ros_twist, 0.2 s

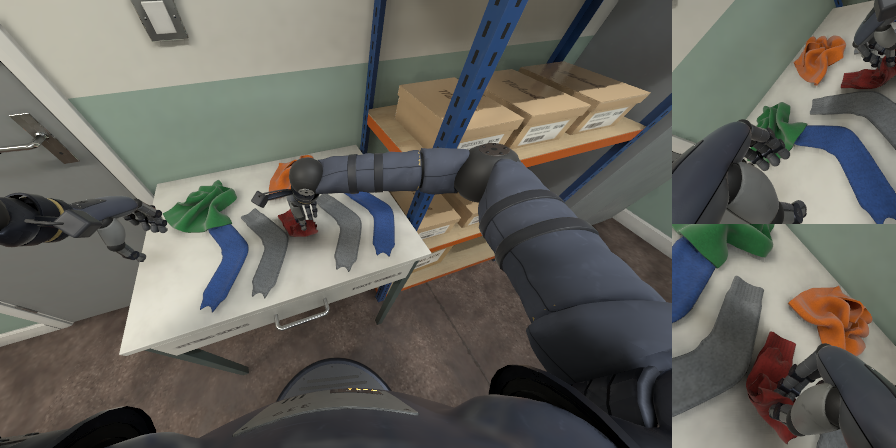R 527 55 854, -20 -8 -98, 91 36 -21, 3, tips 15 37 125, 20 56 126, 5 55 126, -13 47 122, -28 49 109. L 400 336 993, 0 0 -100, -99 15 0, 50, tips 15 -14 125, 21 -79 126, 3 -79 125, -13 -80 122, -28 -82 109. Base. Head -5 52. Camera 125 -6 1358, 61 -5 -79, -9 -100 0

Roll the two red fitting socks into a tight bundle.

right_twist: {linear: {x: 0.055, y: 0.040, z: 0.029}, angular: {x: -0.13, y: 0.32, z: 0.21}}
right_gripper: {position: 0.000}
right_thumb: {thumb_x: 0.000, thumb_y: 0.000, thumb_z: 0.000}
right_index: {index_x: 0.000, index_y: 0.000, index_z: 0.000}
right_middle: {middle_x: 0.000, middle_y: 0.000, middle_z: 0.000}
right_ring: {ring_x: 0.000, ring_y: 0.000, ring_z: 0.000}
right_little: {little_x: 0.000, little_y: 0.000, little_z: 0.000}
left_twist: {linear: {x: 0.000, y: 0.000, z: 0.000}, angular: {x: 0.00, y: 0.00, z: 0.00}}
left_gripper: {position: 0.050}
left_thumb: {thumb_x: 0.000, thumb_y: 0.000, thumb_z: 0.000}
left_index: {index_x: 0.000, index_y: 0.000, index_z: 0.000}
left_middle: {middle_x: 0.000, middle_y: 0.000, middle_z: 0.000}
left_ring: {ring_x: 0.000, ring_y: 0.000, ring_z: 0.000}
left_little: {little_x: 0.000, little_y: 0.000, little_z: 0.000}
cmd_vel: {linear: {x: 0.000, y: 0.000}, angular: {z: 0.00}}
head: {pan: 0.00, tilt: 0.00}
